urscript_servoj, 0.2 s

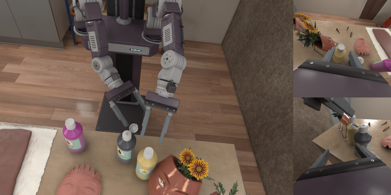R joints -24 48 100 146 35 19, 591 134 135, 64 62 -45, 70 -71 0, 98. L joints 6 45 69 38 24 131, 718 195 216, 72 -17 -67, -23 -97 0, 54. Torso joints 718. Camera 1074 140 836, -65 3 -76, -6 99 9
servoj([-0.4125, 0.8396, 1.7488, 2.5525, 0.6029, 0.3272]) # right
rq_move(27) # right
servoj([0.1131, 0.7902, 1.1977, 0.6641, 0.4265, 2.2881]) # left
rq_move(129) # left
set_torso([0.718])

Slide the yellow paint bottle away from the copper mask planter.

servoj([-0.4837, 0.9275, 1.6283, 2.6506, 0.5669, 0.2913]) # right
servoj([0.1081, 0.7911, 1.1973, 0.6410, 0.4178, 2.3131]) # left
